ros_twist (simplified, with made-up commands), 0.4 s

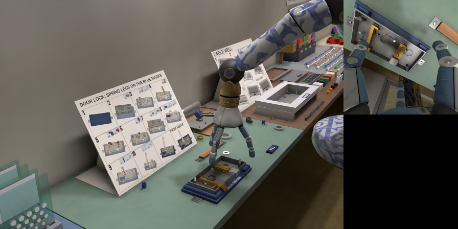R 457 305 900, 2 9 -100, -17 -98 -9, 142, tips 0 -81 147, 70 40 147, -71 41 147. Base. Camera 143 1299 1426, 42 -83 -36, -90 -44 -2

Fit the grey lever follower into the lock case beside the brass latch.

twist: {linear: {x: 0.007, y: -0.063, z: 0.019}, angular: {x: -0.02, y: 0.00, z: -0.08}}
gripper: {position: 0.123}
thumb: {thumb_x: 0.000, thumb_y: 0.036, thumb_z: 0.000}
index: {index_x: -0.026, index_y: -0.015, index_z: -0.001}
middle: {middle_x: 0.025, middle_y: -0.013, middle_z: 0.000}
cmd_vel: {linear: {x: 0.000, y: 0.000}, angular: {z: 0.000}}
